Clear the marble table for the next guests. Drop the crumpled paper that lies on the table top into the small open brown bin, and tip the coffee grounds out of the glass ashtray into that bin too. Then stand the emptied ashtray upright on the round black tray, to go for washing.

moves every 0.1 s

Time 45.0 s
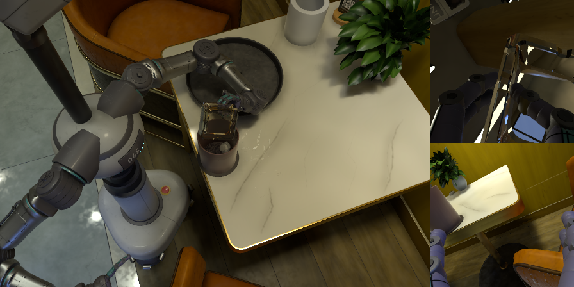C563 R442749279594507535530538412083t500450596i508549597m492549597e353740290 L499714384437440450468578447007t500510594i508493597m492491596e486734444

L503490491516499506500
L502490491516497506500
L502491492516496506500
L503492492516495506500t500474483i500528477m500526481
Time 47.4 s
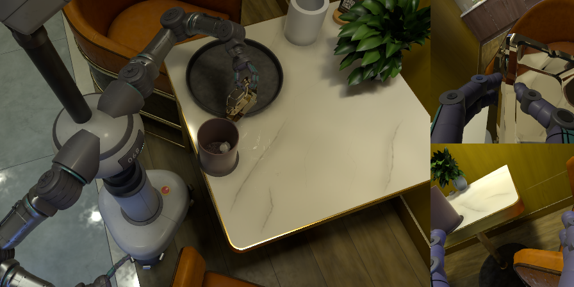C563 R442749279594507535530538412083t500450596i508549597m492549597e353740290 L518708397530519406417554485007t500513596i508496596m492493595e463722465

L506505534504487512500
L505506534504487512500
Re500501500 L504506534503486512500e484498506
L504507534502486512500
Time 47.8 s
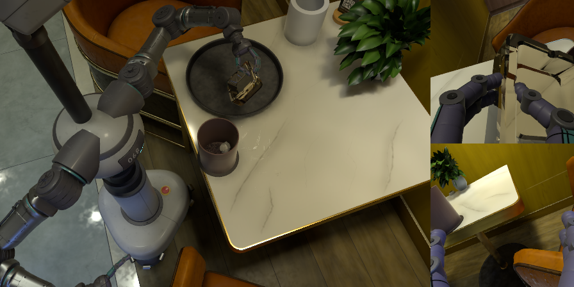C563 R442749279594507535530538412083t500450596i508549597m492549597e353740290 L521711413544531416413540470007t500513596i508496596m492493595e456722468

L503508533501486511500
L503509532500486511500
L502510531500486512500
L502511530499486512500
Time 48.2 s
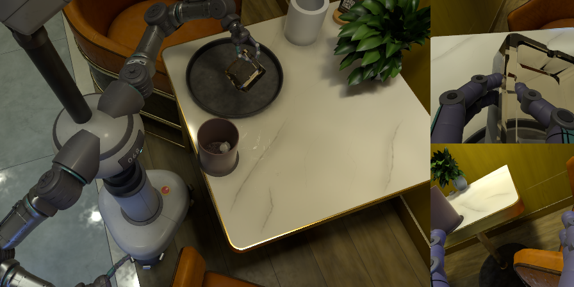C563 R442749279594507535530538412083t500450596i508549597m492549597e353740290 L523715428554541427416525452008t500513596i508496596m492493595e450721470

L502512530499486511500
L501513529498486511500t500469479i500524482m500524484
L500513528497485511500
L500514526496485511500
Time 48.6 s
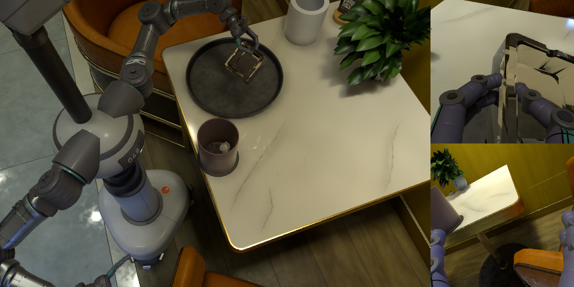C563 R442749279594507535530538412083t500450596i508549597m492549597e353740290 L524722441562549439426510433008t500513596i508496596m492493595e445721471

L499513523496485510500
L498512521496485510500
L498513519495485510500
L498514518494485509500
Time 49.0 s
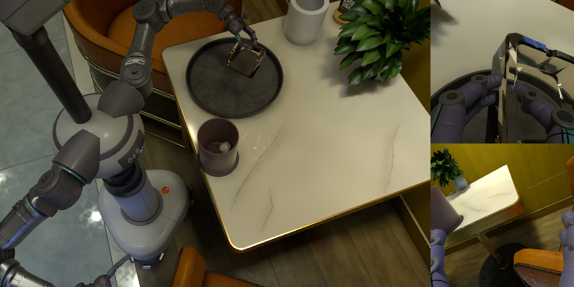C563 R442749279594507535530538412083t500450596i508549597m492549597e353740290 L523728451567555450443495418008t500513596i508496596m492493595e441719471

L497514517493485508500
L497515516493485508500
L497517516493485508500
L497519516493485507500
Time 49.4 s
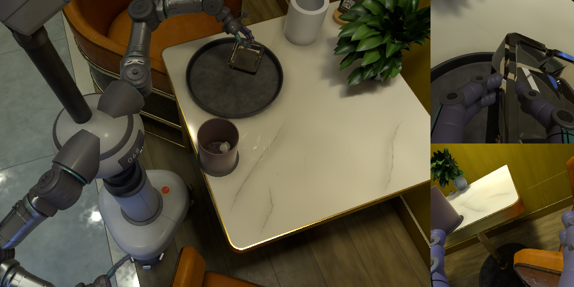C563 R442749279594507535530538412083t500450596i508549597m492549597e353740290 L522736458570559460465480408008t500513596i508496596m492493595e438718471

L497521516492485506500t500469477
L497524515492485506500
L496528514491485506500
L496532513491485505500
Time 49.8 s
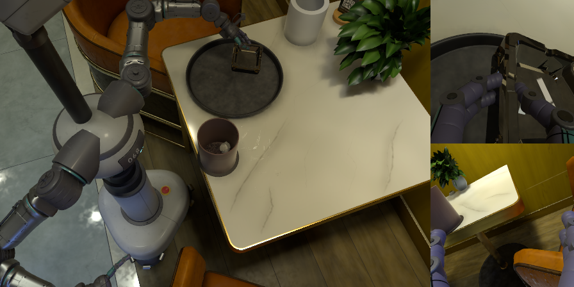C563 R442749279594507535530538412083t500450596i508549597m492549597e353740290 L521747465573562470489467406008t500513596i508496596m492493595e435718471

L498535511493488503500
L499536508495492502500
L500531505
L500525503
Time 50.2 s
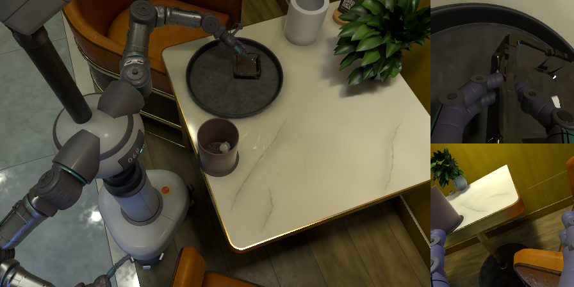C563 R442749279594507535530538412083t500450596i508549597m492549597e353740290 L521763469574562475502460408008t500513596i508496596m492493595e436721471

L500518501
L499511500500500500500
L499505500i500523483m500523485
hold
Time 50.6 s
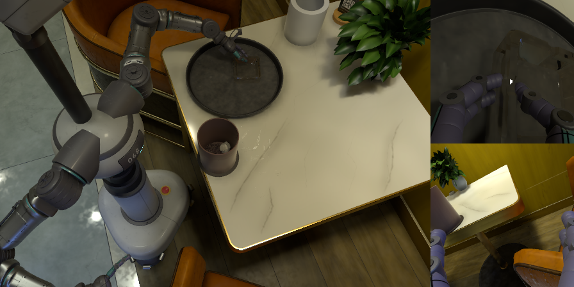C563 R442749279594507535530538412083t500450596i508549597m492549597e353740290 L521768470574562475502460408008t500513596i508496596m492493595e437724471

hold
Lt500474485i500519489m500519490
L499501500t500490496i500507497m500507497
Lt500501500i500499500m500499500
L499500500
L499499500i500499500
L499499500t500500499i500499500m500499500
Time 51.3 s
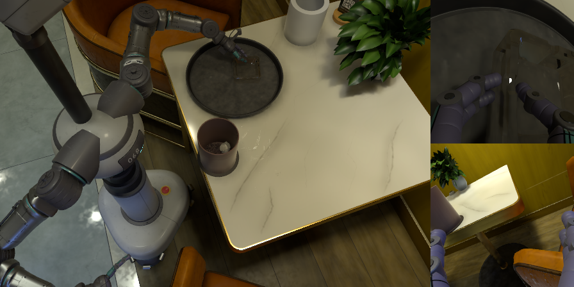C563 R442749279594507535530538412083t500450596i508549597m492549597e353740290 L520768470574562475503460408012t500516596i508494596m492491596e437724471

L499498500t500502500i500497500m500497500
L498496500t500506499i500491500m500492500
L496489501t500510500i500485501m500489501
L493481502t500511500i500483501m500487501
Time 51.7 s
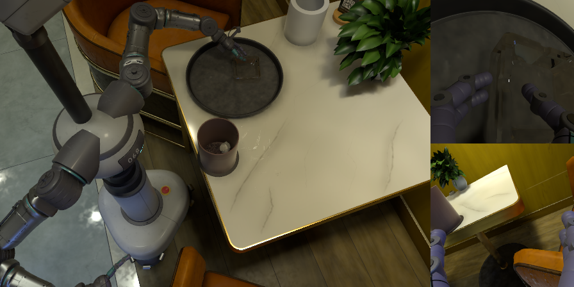C563 R442749279594507535530538412083t500450596i508549597m492549597e353740290 L519765470574562475503460408028t500522596i508484597m492483596e436723471

L489474503t500511500i500484500m500487501
L486468504t500508500i500488500m500489500
L485466505
L484468505t500501500
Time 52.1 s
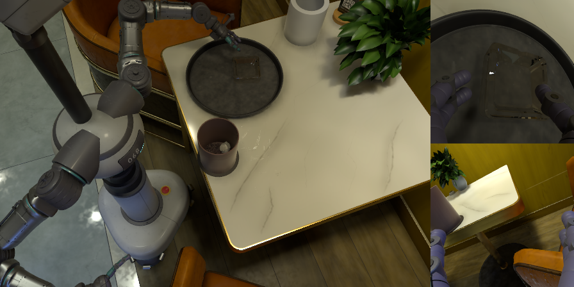C563 R442749279594507535530538412083t500450596i508549597m492549597e353740290 L513751472574562475503460408049t500531596i508471597m492471597e429717471

L484473505
L486479505
L492488503
hold
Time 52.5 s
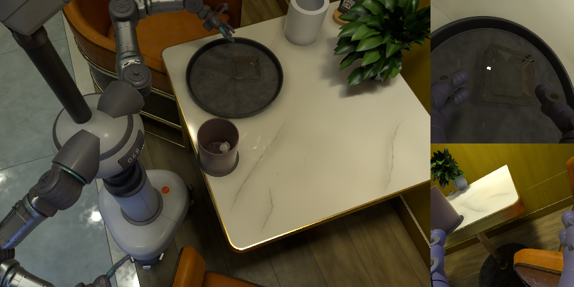C563 R442749279594507535530538412083t500450596i508549597m492549597e353740290 L508744474574562475503460408050t500531596i508470597m492470597e423714469

hold
L500500500
hold
hold
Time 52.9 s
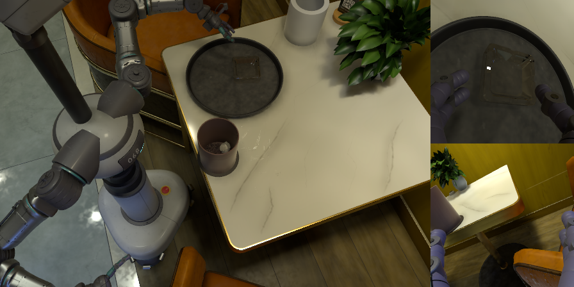C563 R442749279594507535530538412083t500450596i508549597m492549597e353740290 L508744474574562475503460408050t500531596i508470597m492470597e423714469

hold
hold
hold
hold
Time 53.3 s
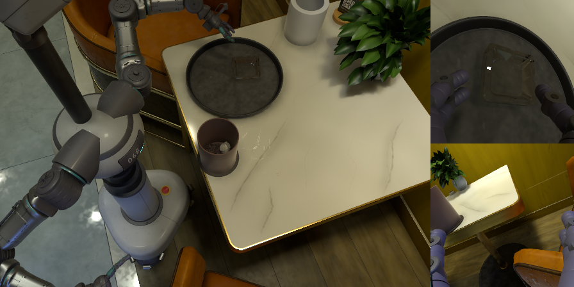C563 R442749279594507535530538412083t500450596i508549597m492549597e353740290 L508744474574562475503460408050t500531596i508470597m492470597e423714469

done
